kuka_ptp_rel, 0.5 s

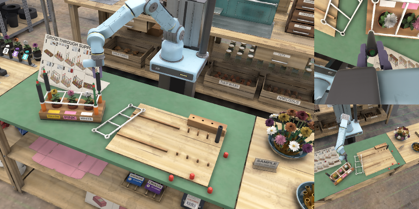R joints 9 43 -24 83 18 65 -101, 638 -198 232, 20 15 -97, 60 -80 0, 21. Torso joints 572. Base. Camera 1703 525 1064, -73 -27 -63, -39 92 5

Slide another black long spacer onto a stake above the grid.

PTP_REL {A1 0.61, A2 1.68, A3 1.13, A4 1.29, A5 2.10, A6 -3.36, A7 -0.45}
GRIP(31.6)
